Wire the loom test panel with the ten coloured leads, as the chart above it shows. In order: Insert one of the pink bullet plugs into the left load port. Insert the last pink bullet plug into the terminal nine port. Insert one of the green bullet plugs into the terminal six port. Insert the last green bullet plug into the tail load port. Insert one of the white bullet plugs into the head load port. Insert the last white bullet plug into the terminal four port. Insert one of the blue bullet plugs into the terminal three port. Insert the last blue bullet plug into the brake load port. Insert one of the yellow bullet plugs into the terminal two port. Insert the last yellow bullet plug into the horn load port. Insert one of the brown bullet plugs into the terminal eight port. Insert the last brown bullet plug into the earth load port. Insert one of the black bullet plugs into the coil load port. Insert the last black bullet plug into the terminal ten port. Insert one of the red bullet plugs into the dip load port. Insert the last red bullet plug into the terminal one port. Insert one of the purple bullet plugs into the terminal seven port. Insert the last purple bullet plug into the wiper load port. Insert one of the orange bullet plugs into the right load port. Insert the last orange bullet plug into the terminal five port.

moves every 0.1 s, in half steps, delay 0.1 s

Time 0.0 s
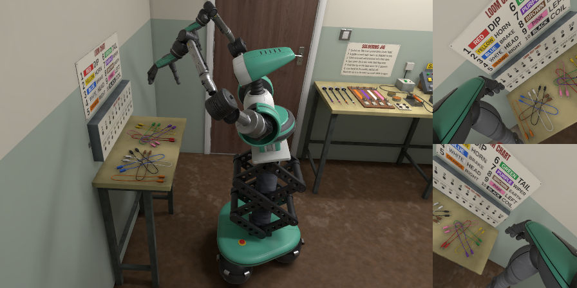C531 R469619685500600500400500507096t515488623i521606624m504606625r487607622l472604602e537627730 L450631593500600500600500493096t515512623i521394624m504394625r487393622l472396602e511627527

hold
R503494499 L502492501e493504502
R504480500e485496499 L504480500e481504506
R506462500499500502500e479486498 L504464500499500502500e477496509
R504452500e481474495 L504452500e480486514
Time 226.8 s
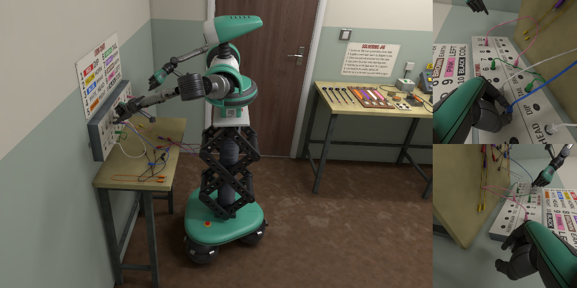C531 R406699734426567502497500400010t515529624i515564625m507544574r490541566l478539559e514637785 L387690604428569494508500400001t512465624i516444626m506455563r490457556l478458551e482616539

L495498502500500500500
Lt503483495i503517493
Lt502484495i502516494
Lt502485495
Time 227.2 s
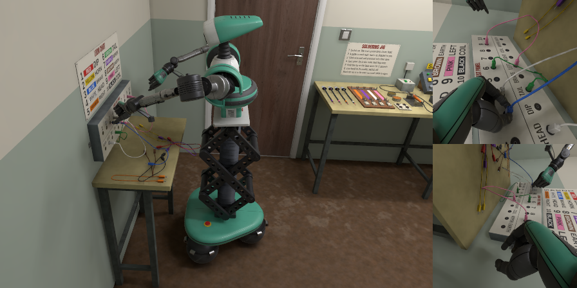C531 R406699734426567502497500400010t515529624i515564625m507544574r490541566l478539559e514637785 L386690604428569494508500400000t513465624i518444626m506455563r490457556l478458551e481617539

L500500500t502483495i500516494
Lt504480493i503520492
Lt504478492i504523490
Lt505475490i505526488
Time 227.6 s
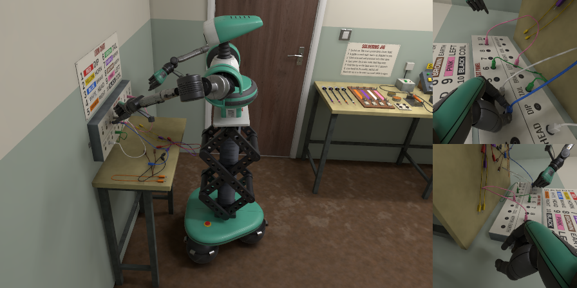C531 R406699734426567502497500400010t515529624i515564625m507544574r490541566l478539559e514637785 L386690604428569494508500400000t512465624i516444626m506455563r490457556l478458551e482617539

Lt505474489i505527487
Lt505475490i504525488
hold
Lt505479492i504522490
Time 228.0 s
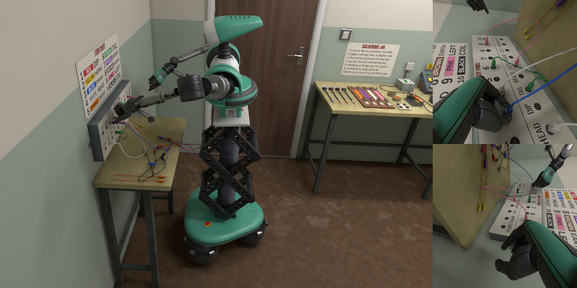C531 R406699734426567502497500400010t515529624i515564625m507544574r490541566l478539559e514637785 L386690604428569494508500400000t512464624i516444626m506455563r490457556l478458551e482617539

Lt505476491i504525489
Lt506473489i506528487
Lt506470487i506530485
Lt505473489i504527487
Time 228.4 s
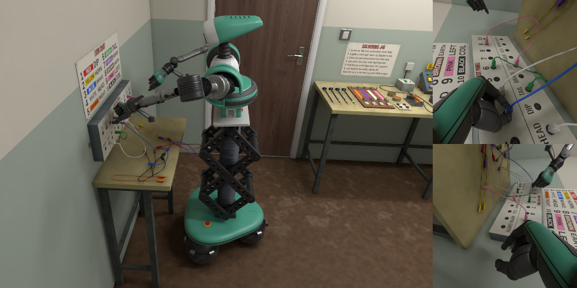C531 R406699734426567502497500400010t515529624i515564625m507544574r490541566l478539559e514637785 L386690604428569494508500400000t512464624i516444626m506455563r490457556l478458551e482617539

Lt506470486i506530484
L496500500t506472488i505529486
L493502502t506474490i504526488
L493502502499502513500t506474489i504527487
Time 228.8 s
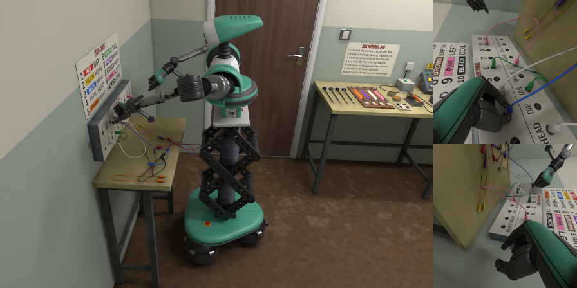C531 R406699734426567502497500400010t515529624i515564625m507544574r490541566l478539559e514637785 L386690604428569494508500400000t511464624i517445626m506455563r490457556l478458551e481617539

L495504502499504525500t506470487i505530485e484448530
L497504501499504532500t506469486i505531484
L496502499498504533500t507469486
L493502497498504533500e483492517
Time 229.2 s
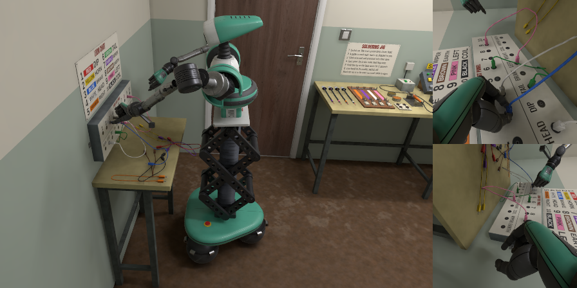C531 R406699734426567502497500400010t515529624i515564625m507544574r490541566l478539559e514637785 L385690605417555496506501400000t512464624i517445626m506455563r490457556l478458551e478609544

L486502497499504532500
L482502497498504521500
L475498497
L471498498
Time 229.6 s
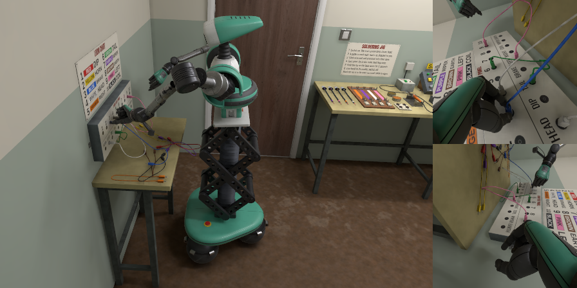C531 R407699734426567502497500400010t515529624i515564625m507544574r490541566l478539559e515637785 L384690605408540498502500400000t513464624i517444626m506455563r490457556l478458551e476609546

L473500498
L474500496
hold
hold
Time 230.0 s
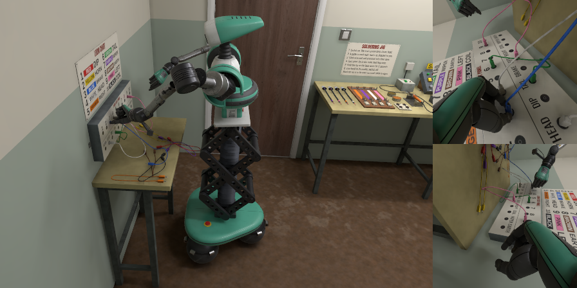C531 R407699734425567502497500400010t515529624i515564625m507544574r490541566l478539559e515637785 L383691605408540498502500400000t513464624i517444626m506455563r490457556l478458551e475610547

hold
L484500496t505475490i504526488
L493500495t502490497i501510496
L498500495t500501500i500499500
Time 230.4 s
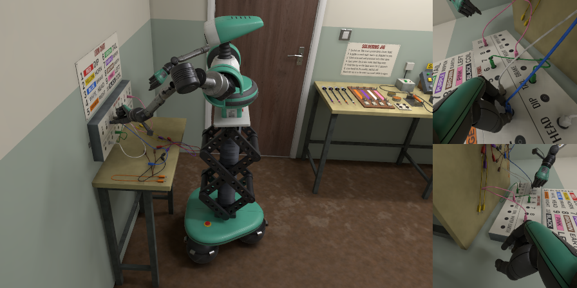C531 R407699734425567502497500400010t515529624i515564625m507544574r490541566l478539559e515637785 L383691605408540498502500400000t512464624i517444626m506455563r490457556l478458551e475610546

L508498495t500501500
L529496496t500502500i500499500e517490494
L553494495t500503500i500500499
L581496490494502493500t501505500i500497499m500500501r500501501l500500501e554476482
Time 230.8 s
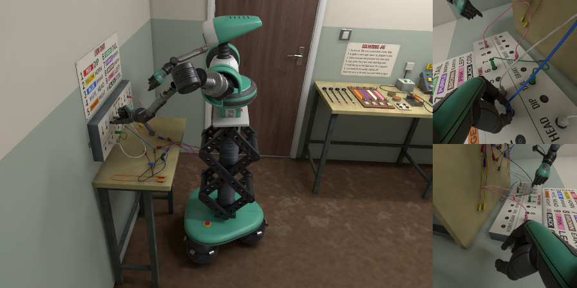C531 R406699734426567502497500400010t515529624i515564625m507544574r490541566l478539559e514637785 L387690604408540498502500400003t512466624i517440627m506455563r490457556l478458551e477609545

L594504484489504483500t502506500i499493498m500501505r500502504l500502504e562464489
L582514482486506475500t502504500i498494499m500501504r500501503l500501503e551460500
L564526479481506471500t502502500m500501507r500502506l500501504e536466507
L546534479478506468500m500500504r500501504
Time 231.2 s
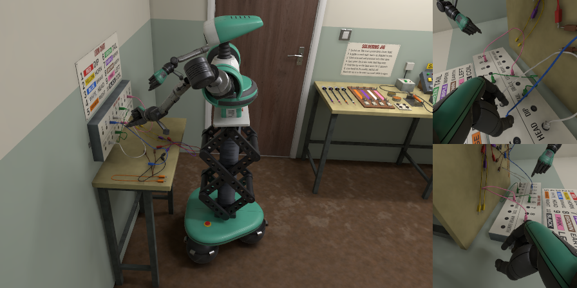C531 R407699734426567502497500400010t515529624i515564625m507544574r490541566l478539559e514637785 L405692601414550498498492400011t514471624i516435625m507456567r490458559l478459554e489603543

L538536480478506468500m500499504r500500504l501502504
L535536477481504471500m500500502r500500503e503494503
L533538474484504475500i500501500m500500502l501501503e470454544
L536544473491506479500m500500502r500500502e450444564
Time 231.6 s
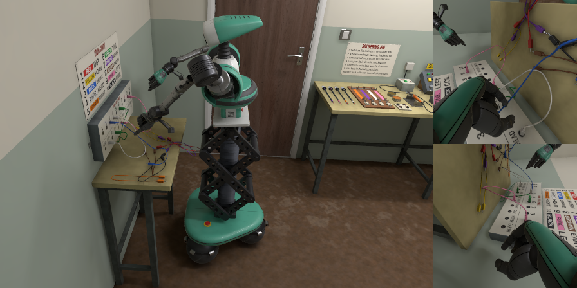C531 R406699734426567502497500400010t515529624i515564625m507544574r490541566l478539559e514637785 L414700596426567492491479403011t515471624i515435625m507456571r490459564l479461558e493600543

L546556470508512486500m500500502r500500502e460484532
L551568462523516491500l500500501e477532487
L552582458530516494500m500500502r500501501e477564464
L547586462527514495500e474578462
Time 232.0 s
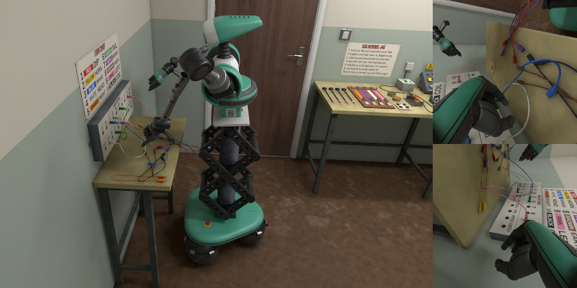C531 R406699735426567502497500400010t515529624i515564625m507544574r490541566l478539559e514637785 L424714590432573504480488403011t515471624i515435625m507456573r490459566l479461559e485597548

L531578475519510496500e469572473
L514562490511506500500e474558484
L504546500e486548486
L502530501500500500500
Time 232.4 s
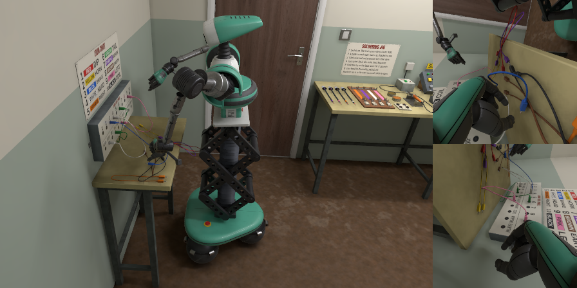C531 R406699734426567502497500400010t515529624i515564625m507544574r490541566l478539559e515637785 L430729586434573518474500403011t515471624i515435625m507456574r490460566l479461560e479612542

L501512498
hold
L500500500
hold
L500504504500496500500
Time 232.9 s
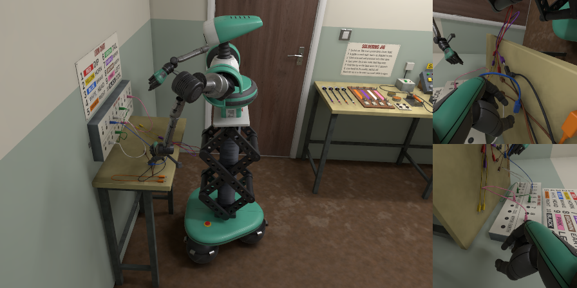C531 R406699734426567502497500400010t515529624i515564625m507544574r490541566l478539559e515637785 L430732585434573518474500403011t515471624i515435625m507456574r490460566l479461560e479616541

L502514507500488500500
L503522508500484500500
L503522503
L502518501
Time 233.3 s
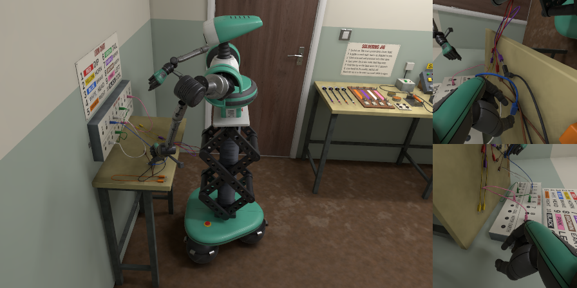C531 R406699734426567502497500400010t515529624i515564625m507544574r490541566l478539559e514637785 L430735586433573513481500402011t515471624i515435625m507456574r490460566l479461560e482620538

L500514500
L499508502
hold
L500500500
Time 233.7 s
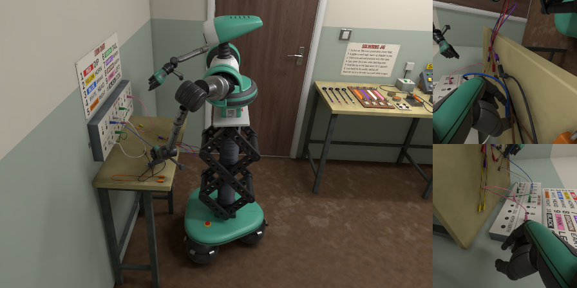C531 R406699734426567502497500400010t515529624i515564625m507544574r490541566l478539559e514637785 L430738587433573512482500402011t515471624i515435625m507456574r490460566l479461560e482624537

Lt500499500
Lt500496500i500504500
hold
Lt500496500i500504500
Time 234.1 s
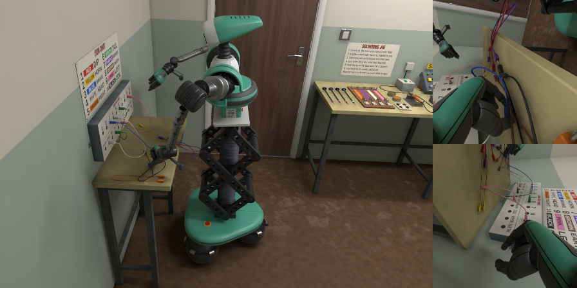C531 R406699734426567502497500400010t515529624i515564625m507544574r490541566l478539559e514637785 L430738587433573512482500402009t515470624i515436625m507456574r490460566l479461560e482624537

Lt500496500i500504500
Lt500496500i500504500
Lt500496500i500505500
Lt501492498i501508498m500500499r500500499l500500499
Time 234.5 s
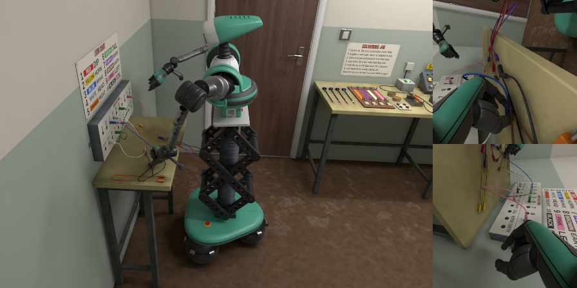C531 R406699734426567502497500400010t515529624i515564625m507544574r490541566l478539559e514637785 L430738587433573512482500402004t515467624i516440626m507456574r490460566l479461560e482624537

Lt502480493i503519492m500500497r500500497l501500498
Lt504470487i506528486l501500497
Lm500500497r500500497
Lm500500497r500500497l501500497
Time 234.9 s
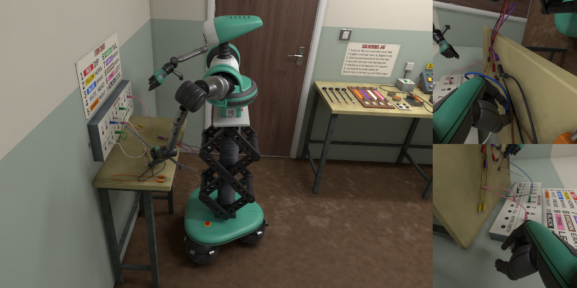C531 R406699734426567502497500400010t515529624i515564625m507544574r490541566l478539559e514637785 L430738587433573512482500402000t515465624i516444625m507456572r490460564l479461558e482624537

Lm500500497r500500497
Lm500500497r500500497l501499498
Lm500500497r500500497l500500498
hold
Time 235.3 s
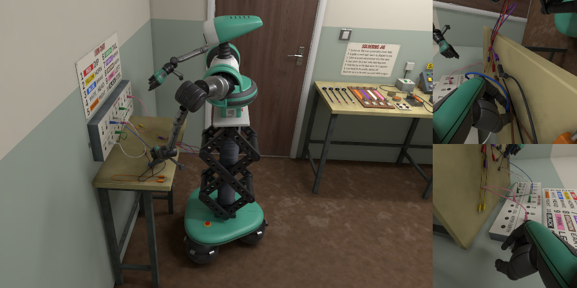C531 R406699734426567502497500400010t515529624i515564625m507544574r490541566l478539559e514637785 L430738587433573512482500402000t515465624i516444625m507456568r490460560l479461554e482624537

Lm500500497r500499497l500500498
hold
Lm500500497e514508492
Lm500500497r499499499l500499499e530516484
Le538520480
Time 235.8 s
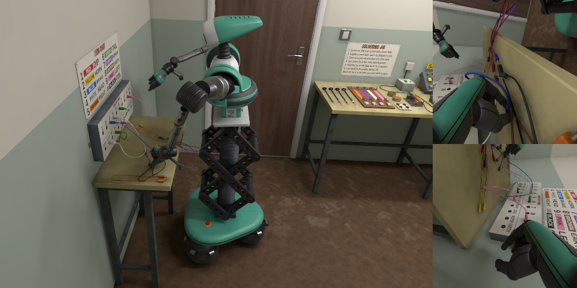C531 R406699734426567502497500400010t515529624i515564625m507544574r490541566l478539559e515637785 L430738587433573512482500402000t515465624i516444625m507456564r490459557l479461552e483624536

Le534520483
L500488500m500499500r500499499l500499499
L500472500e511474500
L502450501496496500500
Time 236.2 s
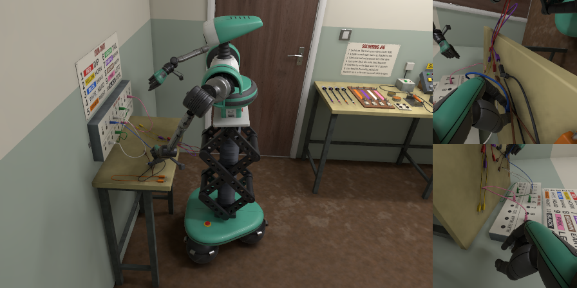C531 R406699734426567502497500400010t515529624i515564625m507544574r490541566l478539559e515637785 L431737587433573512482500402000t515465624i516444625m507455563r490458557l478459551e490627533

L507434505492492503500
L511428515493488508500e558456499
L511428528495488513500e576480491
L507432543501492520500e576506486
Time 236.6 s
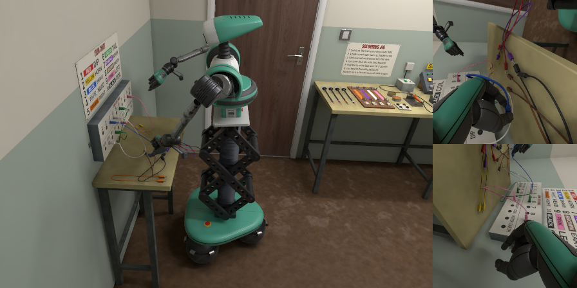C531 R406699734426567502497500400010t515529624i515564625m507544574r490541566l478539559e514637785 L432723589429571505488495401000t515465624i516444625m507455563r490458556l478459551e497617534

L502438556512496526500e561526485
L497448565519498529500
L493452568521498529500
L486456570520498525500
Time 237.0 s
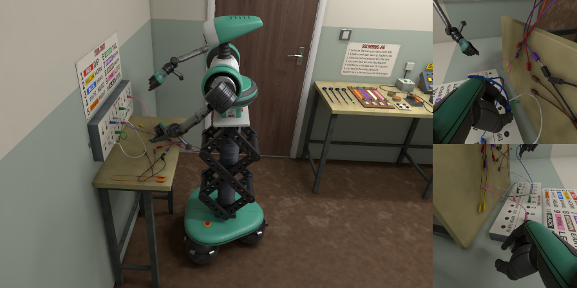C531 R406699734426567502497500400010t515529624i515564625m507544574r490541566l478539559e514637785 L432710601418556508492503400000t515465624i516444625m507455563r490458556l478459551e510621531

L475464576516498519500
L472476568511498511500
L475490542504498501500
L479500522498500495500
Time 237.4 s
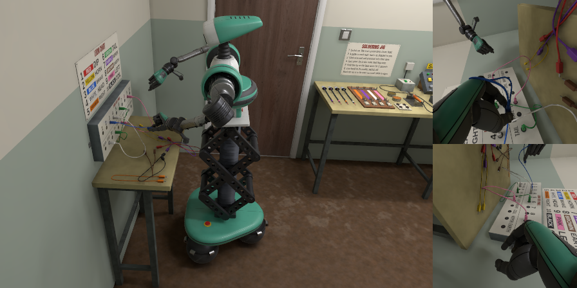C531 R406699734426567502497500400010t515529624i515564625m507544574r490541566l478539559e515637785 L427703616412546512493512401000t515465624i516444625m507455563r490458556l478459551e508635529

L480504514497500492500
L484504515497500490500
L482502514497500490500
L482502514497500492500
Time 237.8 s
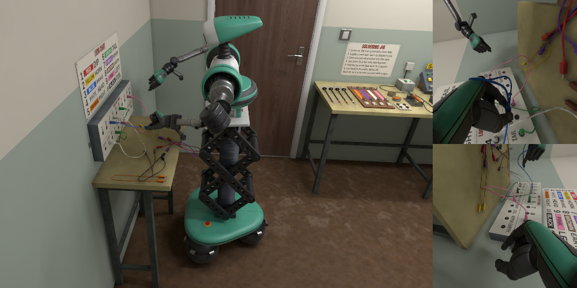C531 R406699734426567502497500400010t515529624i515564625m507544574r490541566l478539559e515637785 L422704619415551511494511401000t515465624i516444625m507455563r490458556l478459551e505642529

L481504512497498492500
L479506511495498490500
L479508511494500487500
L481508512495500485500
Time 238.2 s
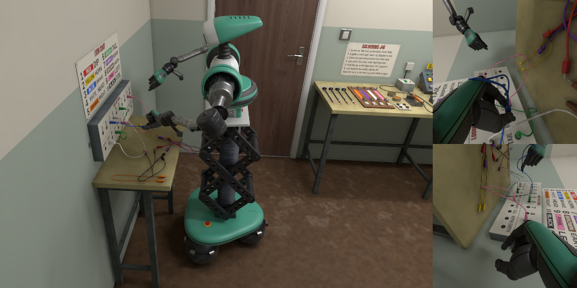C531 R406699734426567502497500400010t515529624i515564625m507544574r490541566l478539559e515637785 L418705622418557508496508400000t515465624i516444625m507455563r490458556l478459551e502648529

L481508512495500485500
L469510514493500485500
L442516517491498479500
L426518521490498477500
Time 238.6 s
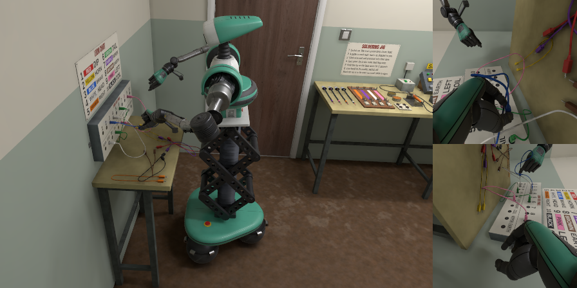C531 R406699734426567502497500400010t515529624i515564625m507544574r490541566l478539559e515637785 L412708625425566505497504400000t515465624i516444625m507455563r490458556l478459551e496654532

L430512516493500485500
L441506508498500493500
L456502503
L466500504
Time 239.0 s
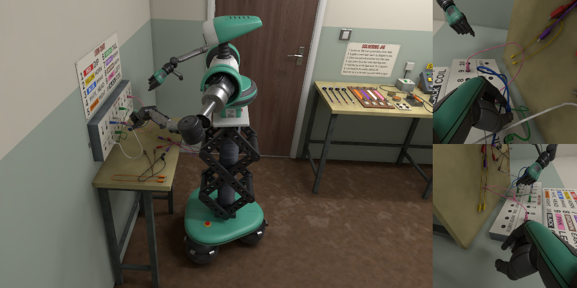C531 R406699734426567502497500400010t515529624i515564625m507544574r490541566l478539559e515637785 L398711628432574502497500400000t515465624i516444625m507455563r490458556l478459551e482661538

L474500507
L481500512
L487500518
L493498519
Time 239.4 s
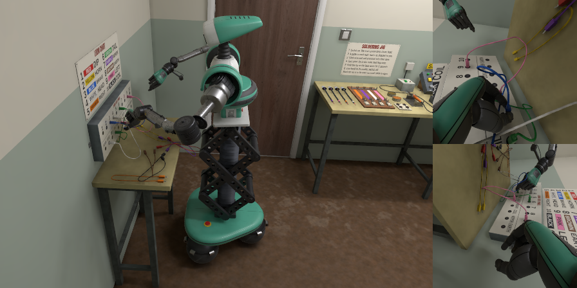C531 R406699734426567502497500400010t515529624i515564625m507544574r490541566l478539559e515637785 L393711630432573502497500400000t515465624i516444625m507455563r490458556l478459551e478663542

hold
hold
hold
L500500500
L500502500500502504500
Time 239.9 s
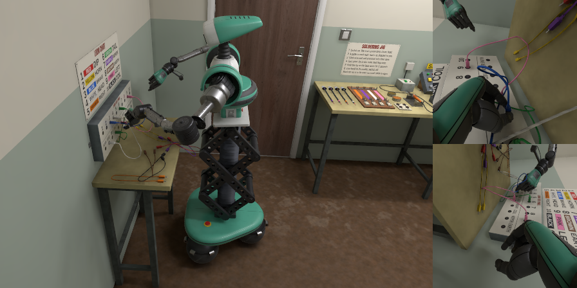C531 R406699734426567502497500400010t515529624i515564625m507544574r490541566l478539559e515637785 L392711631432573502497500400000t515465624i516444625m507455563r490458556l478459551e476664543

L502504501500506511500
L502506501500510517500
L501508498501512520500
L499506497502512518500
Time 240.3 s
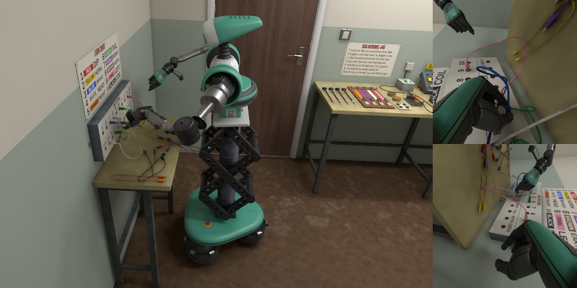C531 R406699734426567502497500400010t515529624i515564625m507544574r490541566l478539559e515637785 L392711632427568505493500400000t515465624i516444625m507455563r490458556l478459551e478665542

L494504500
L489502500501502503500
L484500502
L482498502
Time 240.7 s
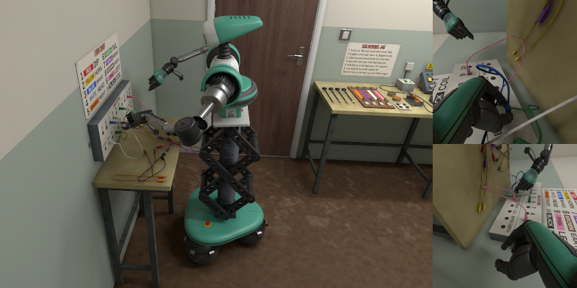C531 R406699734426567502497500400010t515529624i515564625m507544574r490541566l478539559e515637785 L391712632422562510488500401000t515465624i516444625m507455563r490458556l478459551e479665542

L485498501
L490500498
hold
hold
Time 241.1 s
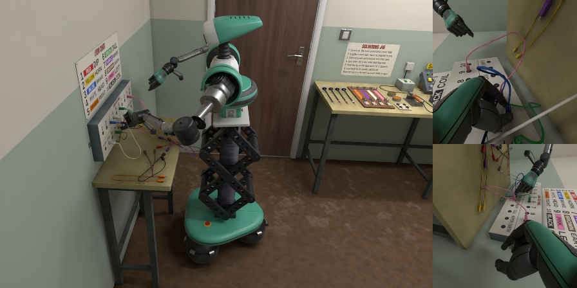C531 R406699734426567502497500400010t515529624i515564625m507544574r490541566l478539559e515637785 L388712632422562510488500401000t515465624i516444625m507455563r490458556l478459551e477665543

hold
hold
L494498500
L492498499499500502500t503470487i505527487r500499499l500499500
L494500500500498511500
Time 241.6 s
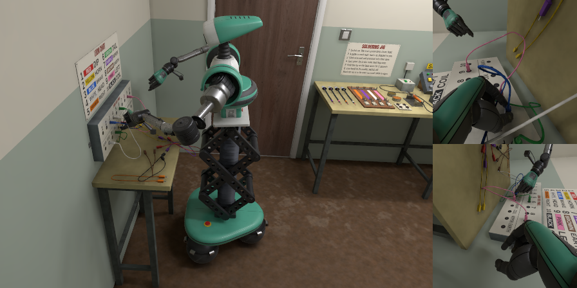C531 R406699734426567502497500400010t515529624i515564625m507544574r490541566l478539559e515637785 L387712632422562510488500401000t515465624i516444625m507455563r490458556l478459551e477665543

L496502500503496520500
L496502500504496523500
L495500502502496524500
L490498503502496524500
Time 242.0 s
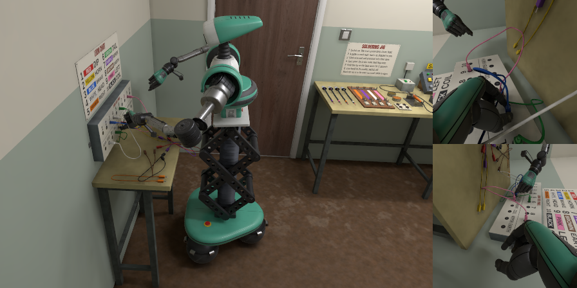C531 R406699734426567502497500400010t515529624i515564625m507544574r490541566l478539559e515637785 L387712632416553509490501401000t515464624i517444625m507455563r490457556l478458551e479668543

L485500501502496524500
L479498498502496518500
L475498497
L474498496
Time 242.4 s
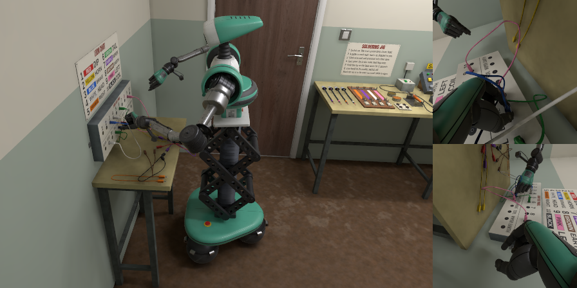C531 R407699734426567502497500400010t515529624i515564625m507544574r490541566l478539559e515637785 L385712632409540507492500400000t516465624i517444625m507455563r490457556l478458551e484676545

L472496496499500502500
hold
hold
L475498497
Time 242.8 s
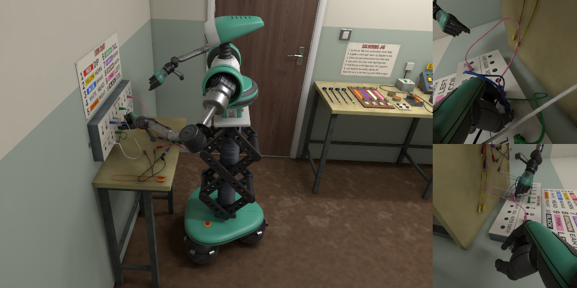C531 R407699734425567502497500400010t515529624i515564625m507544574r490541566l478539559e515637785 L384712632409540507492500400000t517464624i517444625m507455563r490457556l478458551e482675545

hold
Rt500499500i500502500 Lt502471487
L484498498t501479491i503520491m499500502r500501502l500501501
L493498497t499494497i500504497m499501504r500502506l501502505
Rt500499500 L497498497t498506500i499493500m499502509r500503507l501503506
